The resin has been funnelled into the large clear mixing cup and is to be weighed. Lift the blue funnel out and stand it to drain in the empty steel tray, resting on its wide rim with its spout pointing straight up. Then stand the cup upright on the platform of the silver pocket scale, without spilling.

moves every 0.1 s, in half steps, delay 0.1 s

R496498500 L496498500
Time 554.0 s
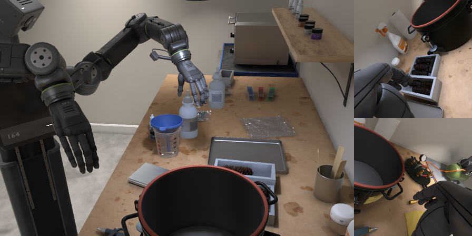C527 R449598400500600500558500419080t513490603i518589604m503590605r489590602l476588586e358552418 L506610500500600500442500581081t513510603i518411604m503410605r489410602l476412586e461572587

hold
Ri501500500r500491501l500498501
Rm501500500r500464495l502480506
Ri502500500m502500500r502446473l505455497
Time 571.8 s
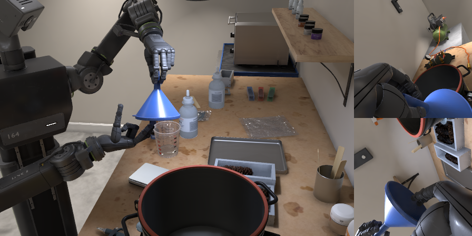C527 R471598444548422540581557515079t512493604i520586606m506585605r491534555l482532550e360637407 L484577454501594467455530584011t513474605i520451605m505450605r492464549l482466545e465550563

R464538475 L513510511503496501500
R455538468 L531520521505494501500
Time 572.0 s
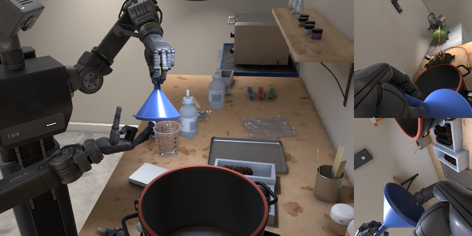C527 R470600443548422540581557514079t512493604i520586606m506585605r491534555l482532550e358638407 L485577454501594467455530584011t513474605i520451605m505450605r492464549l482466545e465550563

R448534464 L550532533508492502500
R452522466 L571546544509488504500
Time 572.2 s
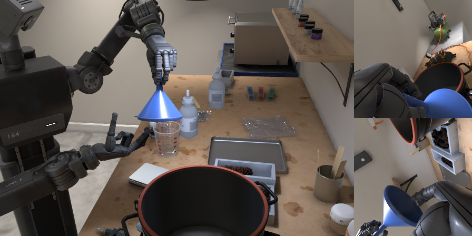C527 R467603440548422540581557514079t512493604i520586606m506585605r491534555l482532550e355641408 L487579455501595468454529584011t513474605i520451605m505450605r492464549l482466545e465551563

R458514474 L587556552511486503500t499493498m500505498
R474504483 L596564559514484503500t499492497m500506497l500500499
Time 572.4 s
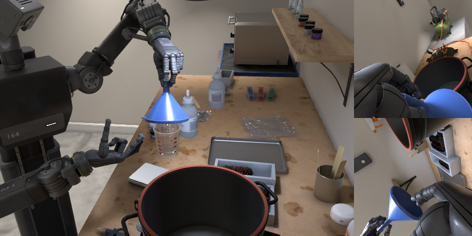C527 R463605438548422540581557514079t512493604i520586606m506585605r491534555l482532550e350643407 L492582458501595470451527583011t513474605i520451605m505450605r492464549l482466545e467554565

L600566561514482503500t500491497r500500499e521538515
L603568562515482502500i500503499r500500498e518534510
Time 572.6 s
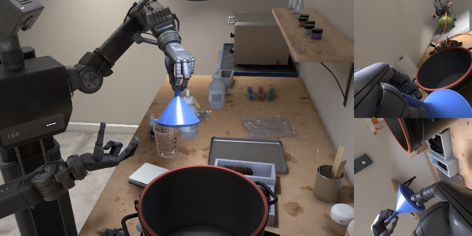C527 R460606436548422540581557514079t512493604i520586606m506585605r491534555l482532550e348643407 L499587462501596473447524582011t512474605i520451605m505450605r492464549l482465545e469557567

L604566564515482502500m500506497l500499499e519532508
L602566565515482502500e519532505
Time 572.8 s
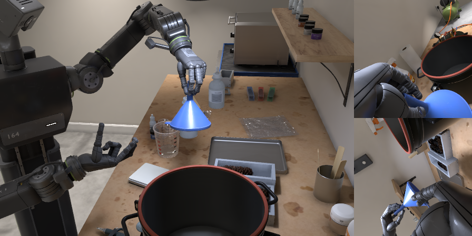C527 R460606435548422540581557514079t512493604i520586606m506585605r491534555l482532550e347644407 L510594469501597477442519579011t513474604i520451605m505450605r492464548l482465544e472562568

L598568567514482503500e519532505
L594568572514480503500
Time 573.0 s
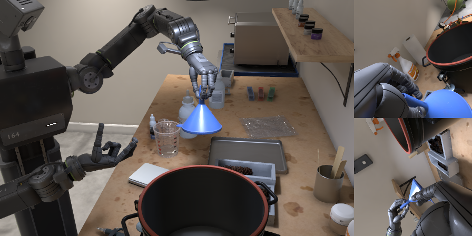C527 R460606435548422540581557514079t512493604i520586606m506585605r491534555l482532550e347643407 L516598472501598480440516578010t513474604i520452605m505450605r492464548l482465543e472563569

L592570575515480502500
R496500500 L588570580514480501500
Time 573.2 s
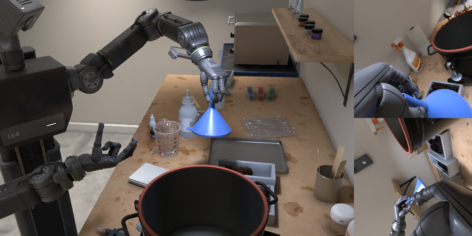C527 R460606435548422540581557514079t512493604i520586606m506585605r491534555l482532550e347643407 L524603478500599484436513576010t513474604i520452605m505450605r492464547l482465543e474566569

L584572582514480501500
L582572586514480501500
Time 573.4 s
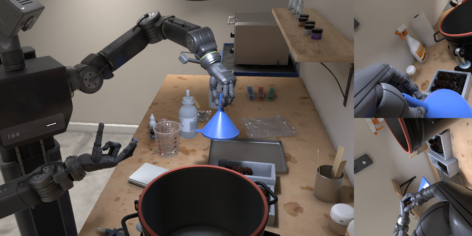C527 R460606435548422540581557514079t512493604i520586606m506585605r491534555l482532550e347644407 L531609484500599487432509573010t513474604i520452605m505450605r492464547l482465543e475569570

L580572587514480501500e511528503
L579572585512480500500e513526499
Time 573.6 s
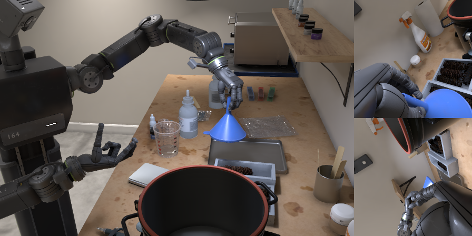C527 R460606435548422540581557514079t512493604i520586606m506585605r491534555l482532550e347644407 L538615490500600491428506569010t513474604i520452605m505450605r492464547l482465543e476572571

L574572581512480500500
L567576572511482498500
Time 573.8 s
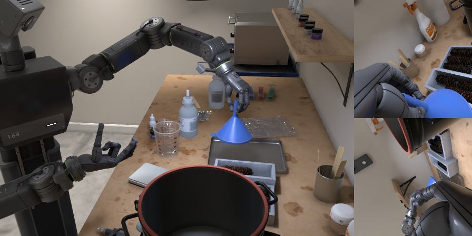C527 R460606435548422540581557514079t512493604i520586606m506585605r491534555l482532550e347644407 L544621497500600494424504565010t513474604i520452605m505450605r492464547l482465543e477574571

L554578559509486499500
L537574543506490499500
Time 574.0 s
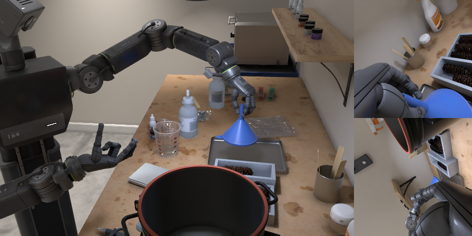C527 R460606435548422540581557514079t512493604i520586606m506585605r491534555l482532550e347644407 L550626503500600497421502562010t513474604i520452605m505450605r492464547l482465543e478577571

L521566527504494500500
L509552515
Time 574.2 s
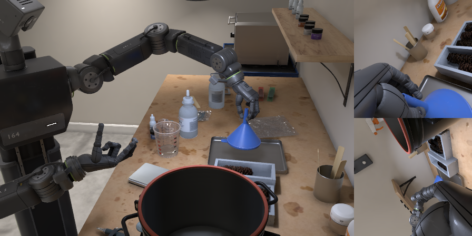C527 R460606435548422540581557514079t512493604i520586606m506585605r491534555l482532550e347644407 L554633507500600498419501559010t513474604i520452605m505450605r492464547l482465543e479580571

L502534508502498499500t500494499i499501500m500505498
L498518504r500500501l501501500
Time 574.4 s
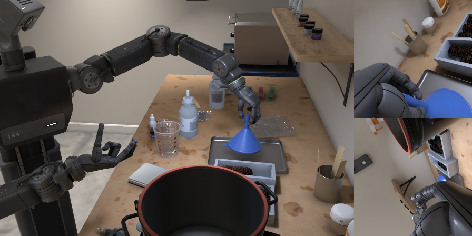C527 R460606435548422540581557514079t512493604i520586606m506585605r491534555l482532550e347644407 L555638508499600500419500558010t513474604i520452605m505450605r492464547l482465543e480582571

L497508502l501501501
Lt500493498
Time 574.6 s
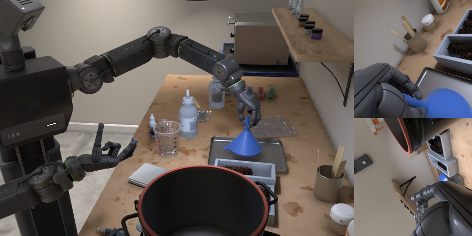C527 R460606435548422540581557515079t512493604i520586606m506585605r491534555l482532550e347644407 L555640509500600500419500558011t513475605i520451605m505450605r492464548l482465543e480583571

hold
hold
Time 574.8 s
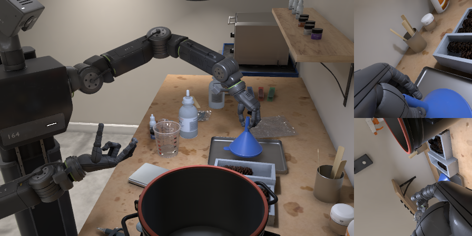C527 R460606435548422540581557514079t512493604i520586606m506585605r491534555l482532550e347644407 L555640509500600500419500558011t513475605i519451605m505450605r492465548l482466544e481583571

L497502502
L498508501
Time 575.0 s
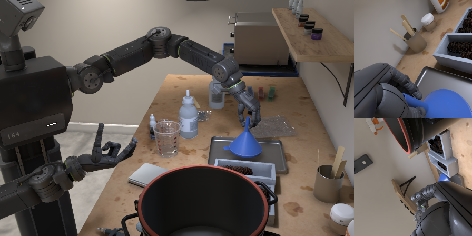C527 R460606435548422540581557515079t512493604i520586606m506585605r491534555l482532550e347644407 L555640509500600500419500558011t513474605i519451605m505450605r492464548l482466544e481583571

L498518501
L499524503
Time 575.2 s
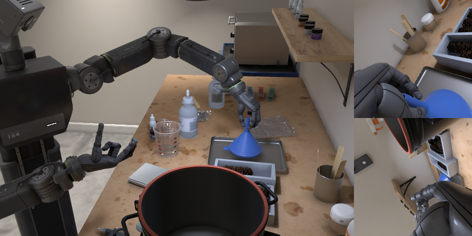C527 R460606435548422540581557515079t512493604i520586606m506585605r491534555l482532550e347644407 L555641509500600500419500558011t513474605i519451605m505450605r492464548l482466544e481583571

L499526503
L499524503
